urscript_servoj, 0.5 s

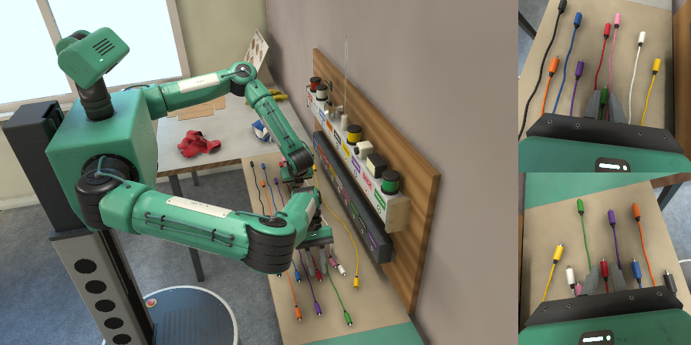R joints 84 31 -111 96 -111 99 -21, 571 -257 24, -1 -57 -82, -100 1 0, 24. L joints 94 15 -125 86 85 -89 162, 599 180 28, -2 57 -82, 100 2 -1, 18. Torso joints 631. Base. Camera 375 -1021 913, 7 83 -56, 98 -15 -10
servoj([1.4619, 0.5484, -1.9355, 1.6745, -1.9417, 1.7343, -0.3581]) # right
rq_move(199) # right
servoj([1.6338, 0.2624, -2.1849, 1.4954, 1.4847, -1.5610, 2.8276]) # left
rq_move(214) # left
set_torso([0.631])
set_base([0.000, 0.000, 0.0000])

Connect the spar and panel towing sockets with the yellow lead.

servoj([1.4508, 0.5467, -1.9384, 1.6640, -1.9502, 1.7195, -0.3596]) # right
servoj([1.6199, 0.2613, -2.1883, 1.4856, 1.4753, -1.5533, 2.8270]) # left
set_base([0.000, 0.000, 0.0001])
